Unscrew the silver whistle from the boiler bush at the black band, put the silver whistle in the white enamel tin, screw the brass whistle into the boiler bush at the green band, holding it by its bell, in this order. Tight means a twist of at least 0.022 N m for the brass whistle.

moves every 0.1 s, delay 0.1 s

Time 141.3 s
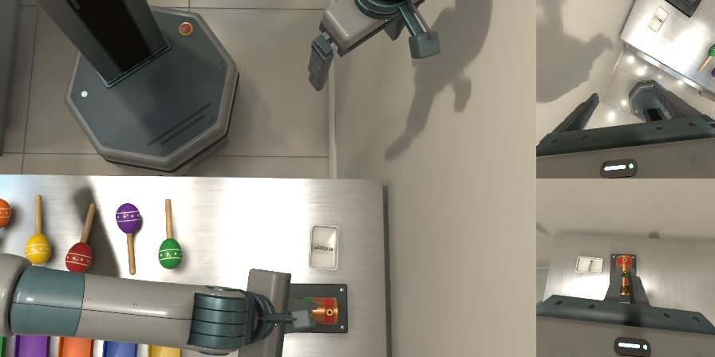C581 R516714227550587498496500400016e400643250 L529673324499600500418499442128e538563398

R499499502500474500500
R498499502500477500500
R499498502500485499500
hold
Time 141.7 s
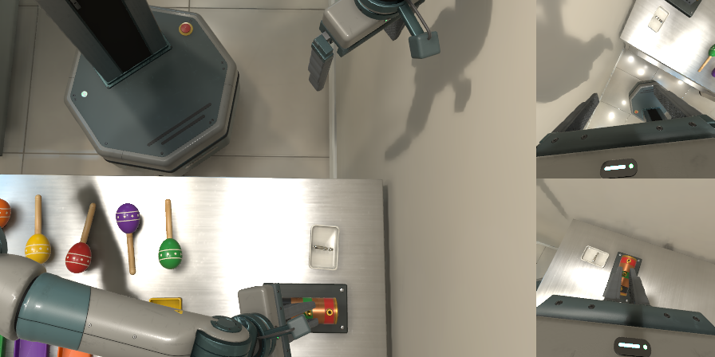C581 R516713228549587511522500402016e404646252 L529673324499600500418499442128e538563398

hold
R498499501500500500484
hold
hold
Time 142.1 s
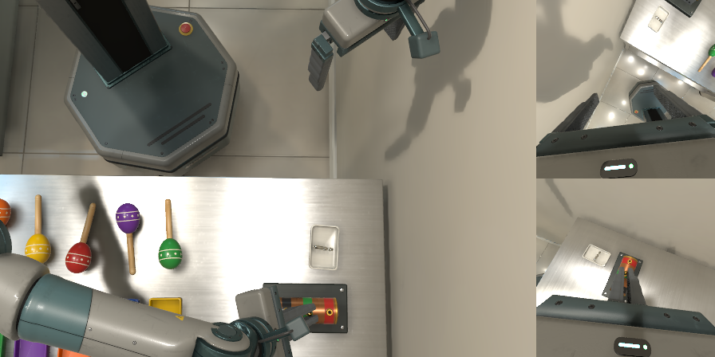C581 R516713228549586512523500403007e404646252 L529673324500600500418499442128e538563398

hold
R499499500500504500500
R499499500500511500500
R499499500500519500500
R499499500500524500500
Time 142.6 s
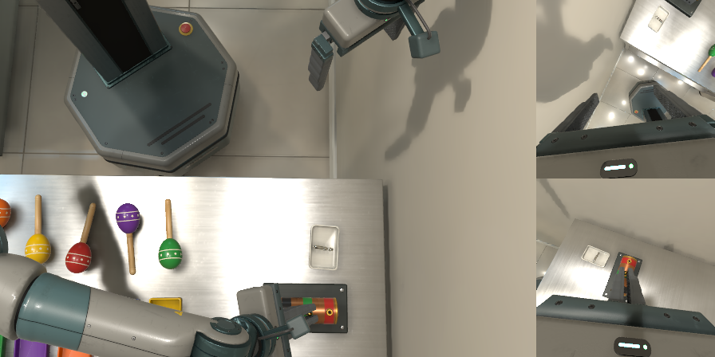C581 R516713228550587507513500401007e402645251 L529673324499600500418499442128e539563398

R499499500500526500500
R499499500500526500500
R499499500501526500500
R498499500501526500500
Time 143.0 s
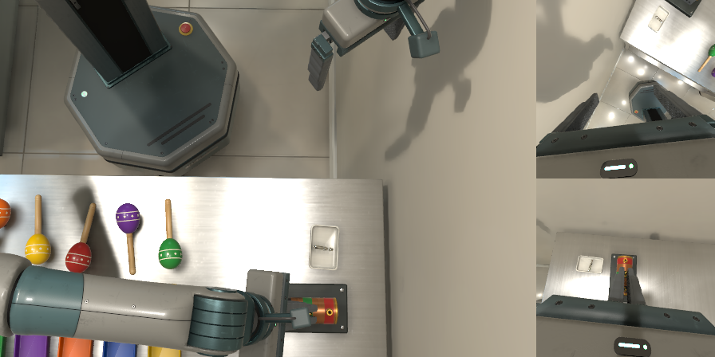C581 R516713228549587491484499401007e400641250 L529673324499600500418499442128e539563398

R498499500501526500500
R498499500501526500500
R498500500501526500500
R498500500501526500500
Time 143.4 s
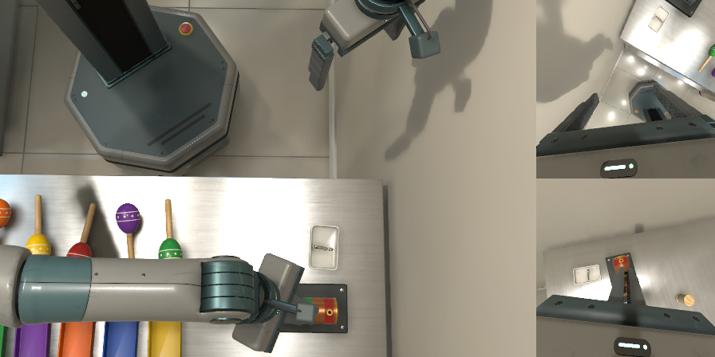C581 R516713227545587478456500410007e402638250 L529673324499600500418499442128e539563398

R498500500500526500500e519495508
R498500500500526500500
R499500500500526500500
R498500500501526500500
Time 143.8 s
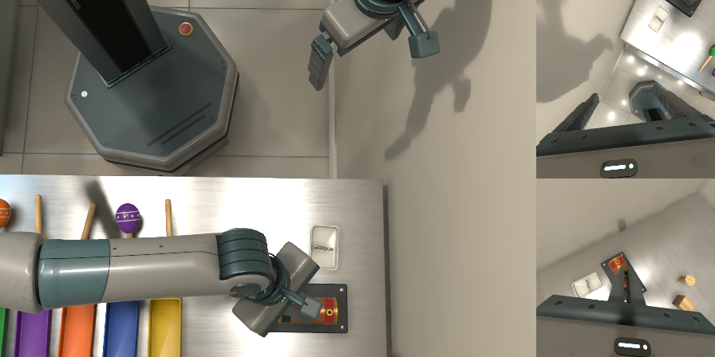C581 R515713227536587465431499427007e408636253 L529673324500600500418499442128e538564399

R498500500501526500500
R498500500500526500500
R498500500500526500500
R498500500500526500500
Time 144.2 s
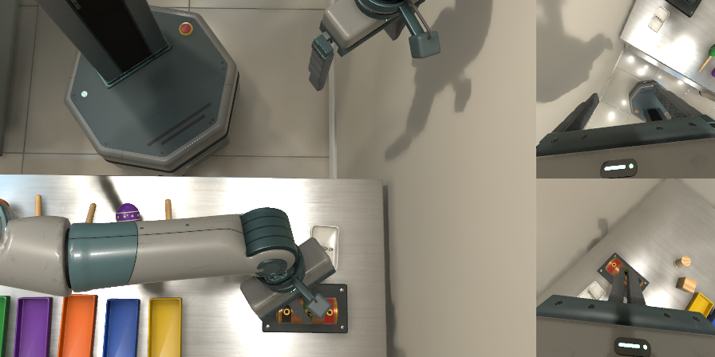C581 R515713227524587456413499451007e416636257 L529673324499600500418499442128e538564399

R498500500500526499500
R498500500500526499500
R498500501500526499500
R498500501500526500500
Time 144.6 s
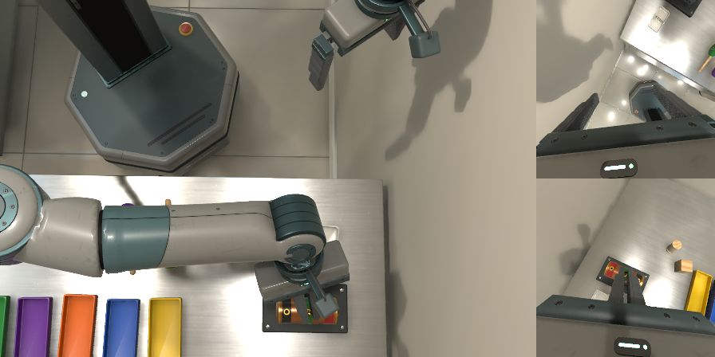C581 R515713227511586451402500478007e424637263 L529673324500600500418499442128e538564399

R498500501500526500500
R498500501500526500500
R498500501500526499500
R498500501500526499500
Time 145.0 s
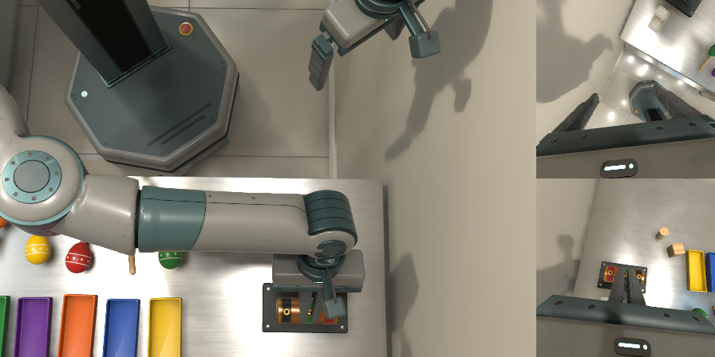C581 R515713227495586450400499508007e435639273 L529673324500600500418499442128e538564399

R498500501500522499500
R498500502500514499500
hold
hold
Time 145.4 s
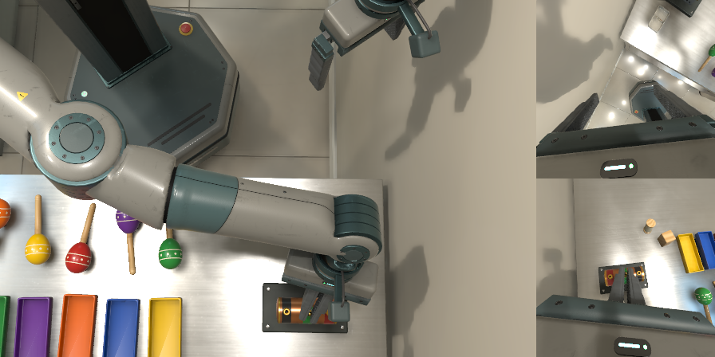C581 R515713227486586451404500528007e442641282 L530673324499600500418499442128e538564399

hold
R499500502501500500500
hold
hold
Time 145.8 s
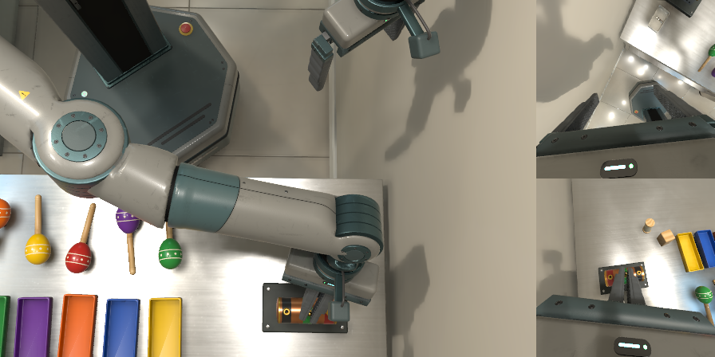C581 R515713227485586452404499529007e443641283 L529673324499600500418499442128e538564399

hold
R499500502501499499519
hold
hold
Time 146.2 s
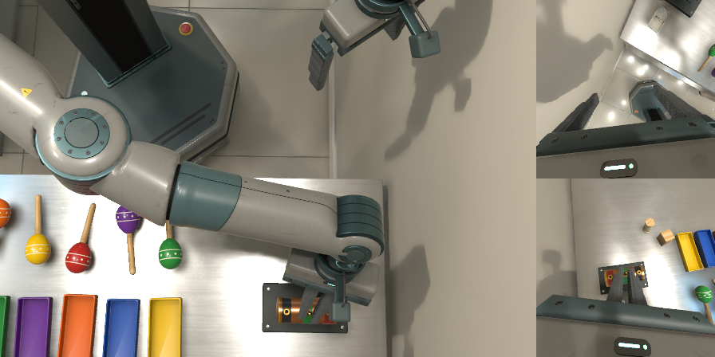C581 R515714227486587452404500528026e443641283 L530673324499600500418499442128e538564399

hold
R497497501500500500514
R498493504
R498487507500500500508
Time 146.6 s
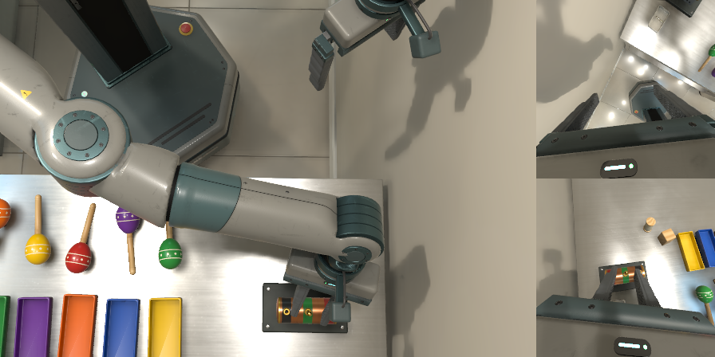C581 R515713227486587452404500528040e443641282 L530673324499600500418499442128e538564399

R497477512
R492466516500500500509
R482457518
R472452519500500500503
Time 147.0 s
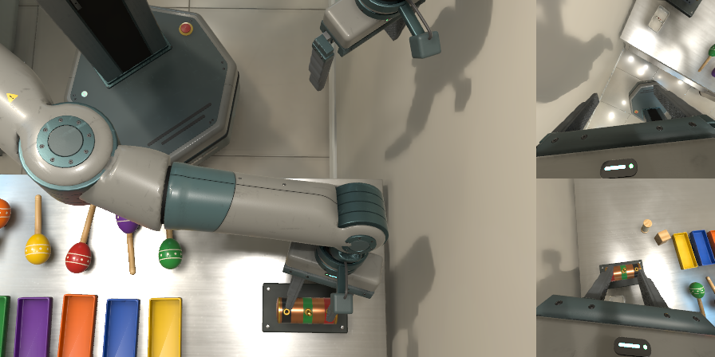C581 R514704231486587452404500528057e439634277 L530673324499600500418499442128e538564399

R463452517
R460454515
R465462512
R474472509
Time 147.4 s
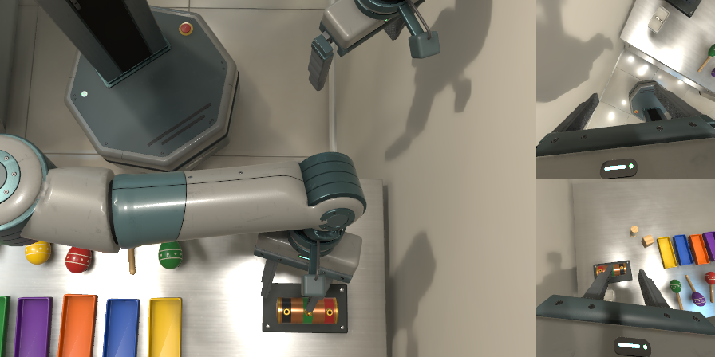C581 R502689236487586451404501528060e426623265 L529673324499600500418499442128e538564399

R484483506
hold
hold
hold
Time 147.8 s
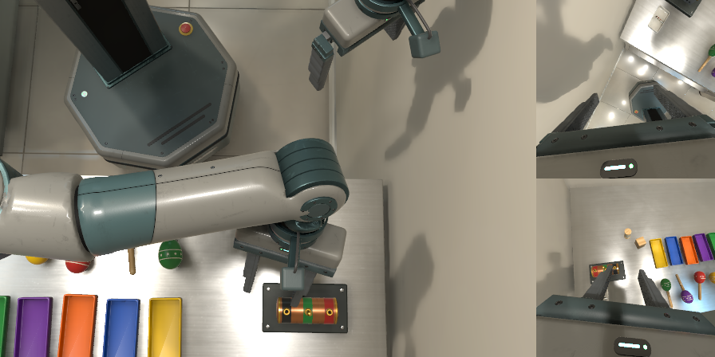C581 R499685238486587452404500528060e423621263 L530673324499600500418499442128e538564399

hold
R498499501
hold
hold
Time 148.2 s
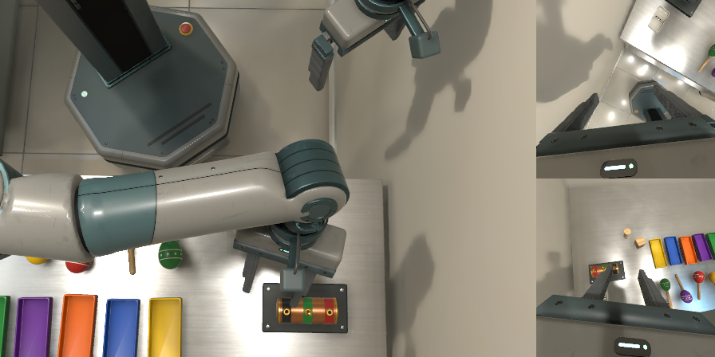C581 R499685238486587452404500528060e423621263 L529673324499600500418499442128e538564399

hold
hold
hold
hold
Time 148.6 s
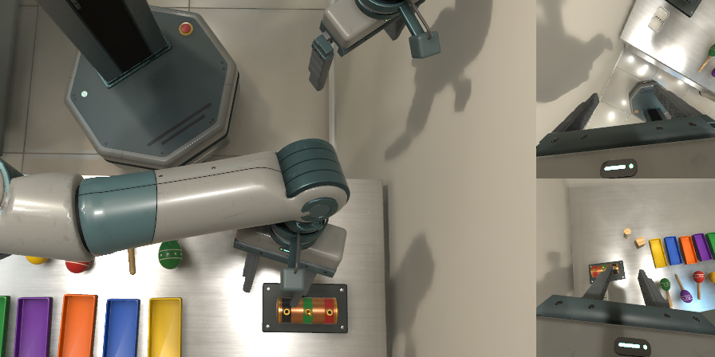C581 R499685238486587452404500528060e423621263 L529673324499600500418499442128e538564399

done
